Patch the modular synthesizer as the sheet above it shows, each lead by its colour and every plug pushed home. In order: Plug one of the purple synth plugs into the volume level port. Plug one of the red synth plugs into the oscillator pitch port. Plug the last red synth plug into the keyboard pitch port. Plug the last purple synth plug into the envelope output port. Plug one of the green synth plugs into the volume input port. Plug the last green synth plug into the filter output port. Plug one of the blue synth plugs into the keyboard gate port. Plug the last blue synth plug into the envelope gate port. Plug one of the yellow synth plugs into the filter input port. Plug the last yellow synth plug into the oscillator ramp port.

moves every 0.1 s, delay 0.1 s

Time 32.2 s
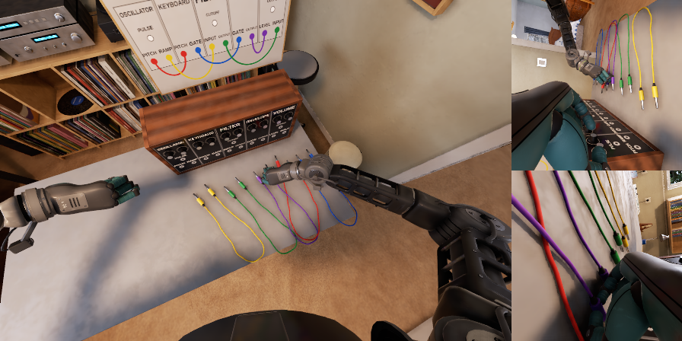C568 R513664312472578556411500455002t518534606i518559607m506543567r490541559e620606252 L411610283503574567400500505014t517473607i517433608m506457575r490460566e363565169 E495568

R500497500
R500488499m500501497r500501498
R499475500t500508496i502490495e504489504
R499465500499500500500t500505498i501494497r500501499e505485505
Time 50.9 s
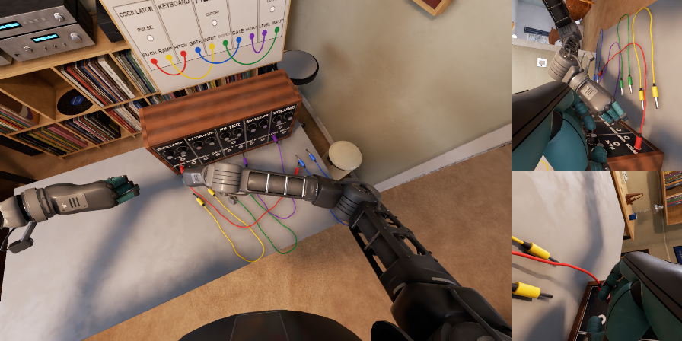C568 R452646305487580559402499478014t517527606i517567608m506543574r490540566e569619273 L411610283504574567400500505014t517473607i517433608m506457575r490460566e363565169 E495568

R552500506500512500500e537515476
R552501505500512500500e535517472
R553500505500512499500e534513471
R553499506500512499500e532512470
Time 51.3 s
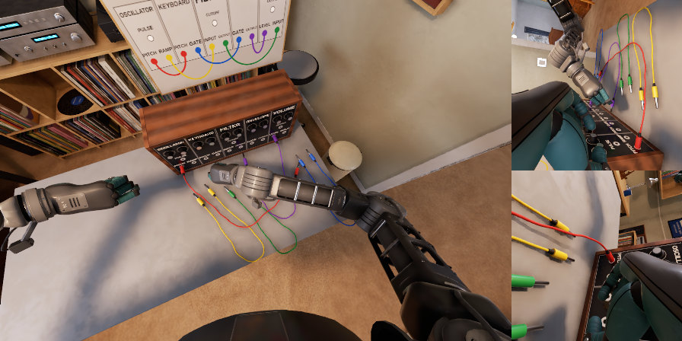C568 R475645307496580560400499495014t517527606i517567608m506543574r490540566e585624263 L411610283504574567400500505014t517473607i517433608m506457575r490460566e363565169 E495568

R552499507500512500500e530510468
R552500506500512500500e527511464
R552500506500512500500e524509462
R552501506500512499500e523507463
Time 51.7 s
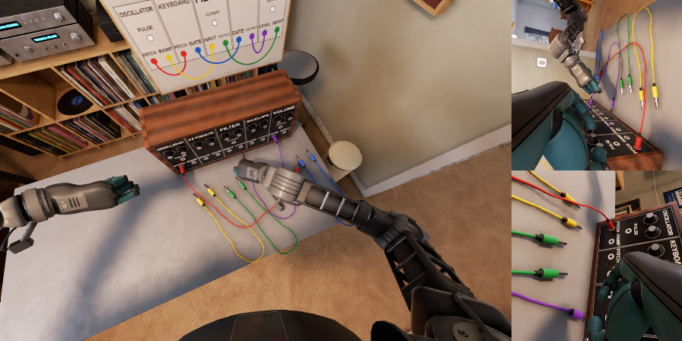C568 R498645310507580560401499513014t517527606i517567608m506543574r490540566e599629249 L411610283504574567400500505014t517473607i517433608m506457575r490460566e363565169 E495568

R553500506500512499500e521505464
R553500506500512500500e518505463
R553501506501512500500e516503463
R551504506501511499500e513502463
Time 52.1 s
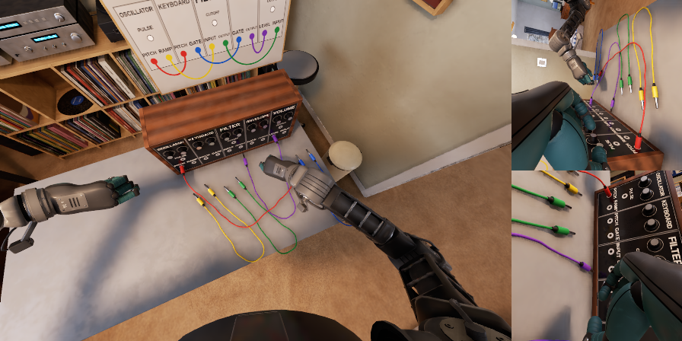C568 R521645312517580558404499529014t517527606i517567608m506543574r490540566e608631233 L411610283504574567400500505014t517473607i517433608m506457575r490460566e363565169 E495568

R544510505e514496468
R535514503500502500500e513494474
R520510502500501500500e508497484
R507504500e501500494
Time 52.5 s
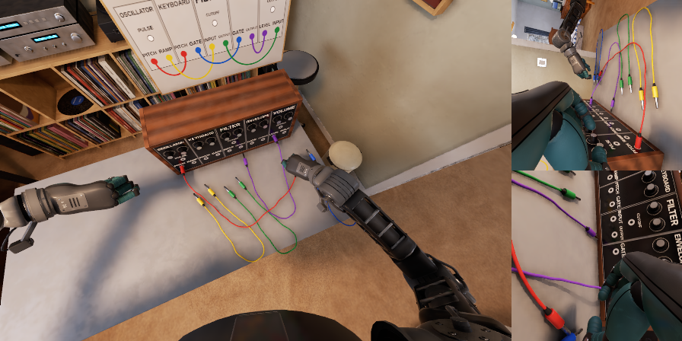C568 R540648314523579556408499538014t517527606i517567608m506543574r490540566e614630220 L411610283504574567400500505014t517473607i517433608m506457575r490460566e363565169 E495568

hold
hold
R500513500500498499500
R500525501500496499500
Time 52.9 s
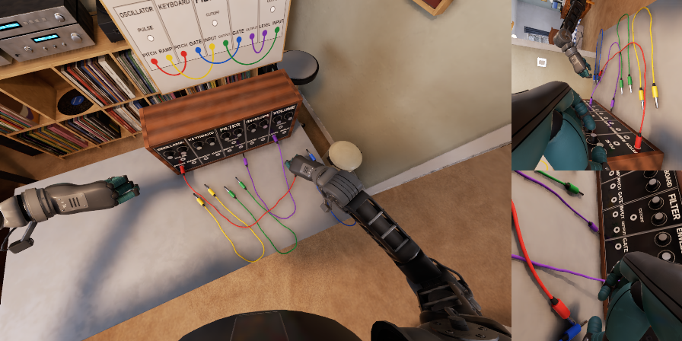C568 R542649314523579556408500539014t517527606i517567608m506543574r490540566e615630218 L411610283503574567400500505014t517473607i517433608m506457575r490460566e363565169 E495568

R500530501500496500500
R500527500501496500500e503498495
R499521500e502499497
R500515500t500505500i500495500
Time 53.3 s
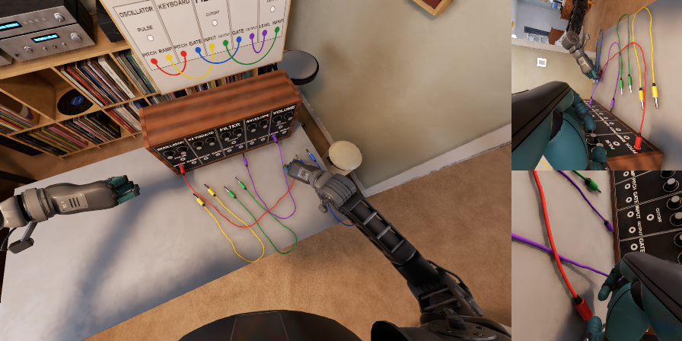C568 R541660314521579558406500534014t517527606i517567608m506543574r490540566e615630216 L411610283503574567400500505014t517473607i517433608m506457575r490460566e363565169 E495568

R499509500
R499504500i500495500
Ri500495500
hold
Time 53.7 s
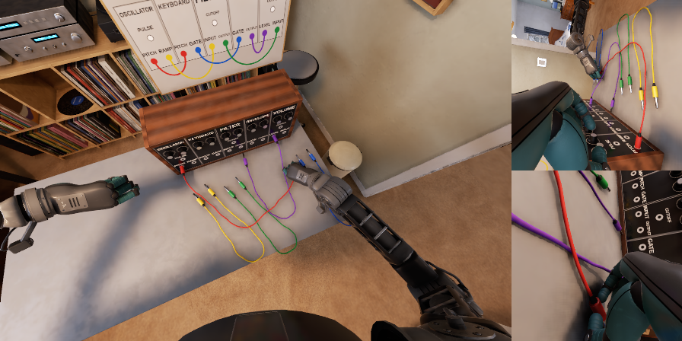C568 R541664315520579558406500533007t517531606i518563608m506543574r490540566e615630215 L411610283503574567400500505014t517473607i517433608m506457575r490460566e363565169 E495568

Rt500502500i500495500
Rt501503500i501495500
Rt501502500i501495500
R502502499t501502498i501497498r500500499
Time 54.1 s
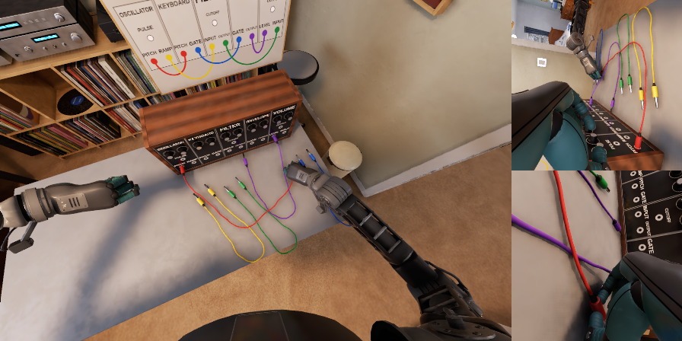C568 R541664315520579558406500533003t517533607i518559608m506543574r490540566e615630215 L411610283503574567400500505014t517473607i517433608m506457575r490460566e363565169 E495568

Rt501506496i501493496m500500497r500500497
Rt501510494i502490494
Rt501510495m500500497r500500497
Rt501511495i502489495m500500497r500500497
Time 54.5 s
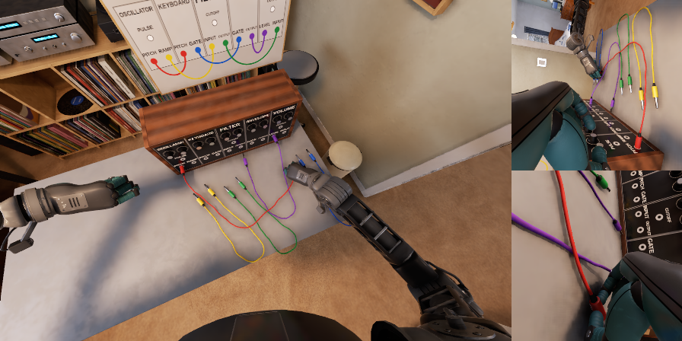C568 R541664315520579558406500533002t518534606i519558607m506543571r490540563e615630215 L411610283503574567400500505014t517473607i517433608m506457575r490460566e363565169 E495568

R500501497m500500497r500500497
R497499489m500500497r500500497e495504489
R493496480e491508481
R492487478499498500500t501512494i501488494m500500497r500501497e496504485
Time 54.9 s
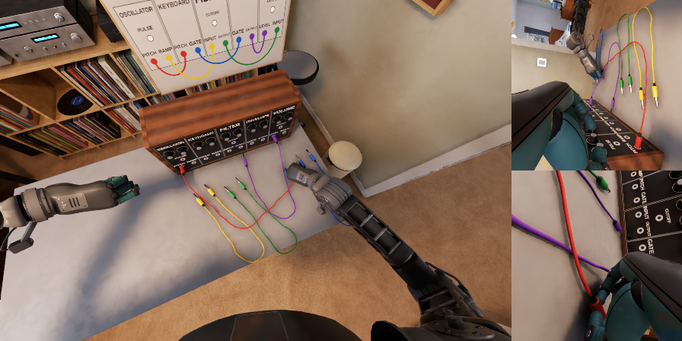C568 R541664313520579558406500533002t518534606i519558608m506543568r490540560e614631213 L411610283504574567400500505014t517473607i517433608m506457575r490460566e363565169 E495568

R494478484500496499500t501509496i501491496m500500497e505496496
R498467493500493499500t501508496i502492496m500500497
R496461498500491500500t500506497i501494497m500501498r500501499
R485464501500489500500
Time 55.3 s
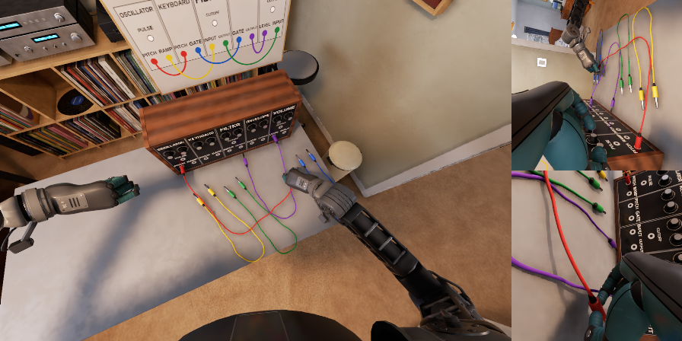C568 R538655306518579559404501527002t518534607i519558608m507543564r490541557e615630211 L411610283504574567400500505014t517473607i517433608m506457575r490460566e363565169 E495568

R471472501499488500500m500501499r500501499e493502533
R458485501498488500500r500501499e481510535
R450494500498489501500t501506497e471516533
R447499500499489501500e470513534
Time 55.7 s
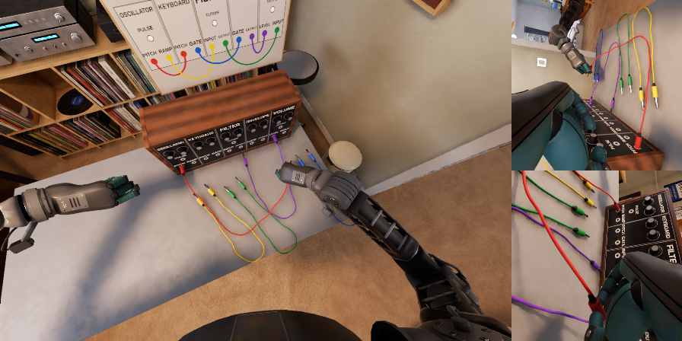C568 R527644306508579560401501511003t517533607i518558608m506545563r490542556e613630223 L411610283503574567400500505014t517473607i517433608m506457575r490460566e363565169 E495568

R447500500499488500500e469509534
R449500501499488500500t500507497e466508531
R448500500499489501500t501508496i502492496e463508528
R448500499498489500500t501509495i502491495e462506527
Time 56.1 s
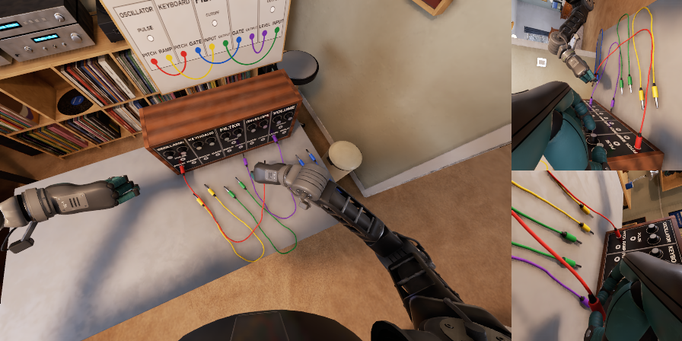C568 R504644307498581559400501495003t518533607i518558608m506545563r490543555e599635237 L411610283503574567400500505014t517473607i517433608m506457575r490460566e363565169 E495568

R448499500499488500500t501508496i501492496e461502526
R448499501499488500500t501509495i501491495
R449500500499489501500t501511495i502490495
R449501500499489501500t501512494i502489494
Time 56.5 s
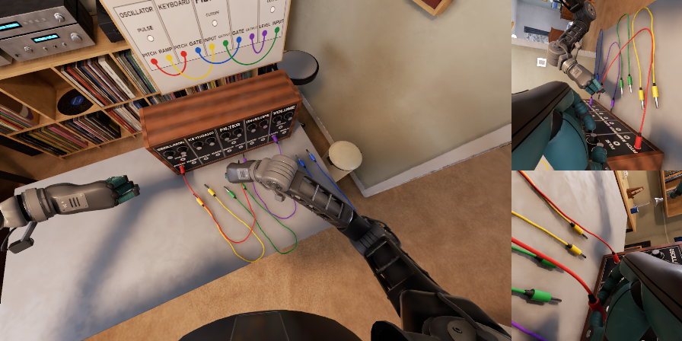C568 R482644307489582556402501478003t518533607i518558608m506545563r490543555e582636249 L411610283503574567400500505014t517473607i517433608m506457575r490460566e363565169 E495568

R450502501499489500500t501513493i502488493e467489525
R458507504499492500500e479482529
R468513508499495500500e488480527
R478519510e493485519
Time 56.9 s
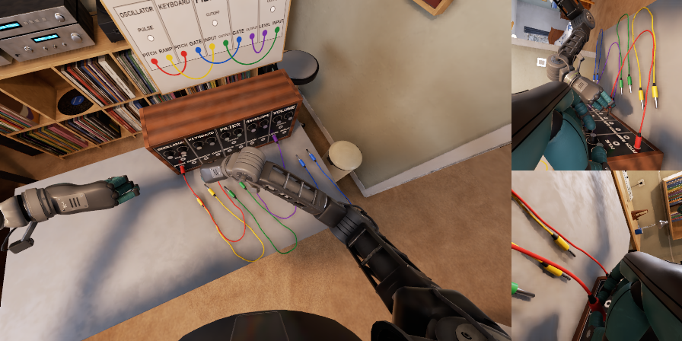C568 R461645307480583553407501464003t517533607i518558608m506545563r490543555e568632259 L411610283503574567400500505014t517473607i517433608m506457575r490460566e363565169 E495568

R484520511e493492510
R492513507
R498505502
Rt501509495i502491495
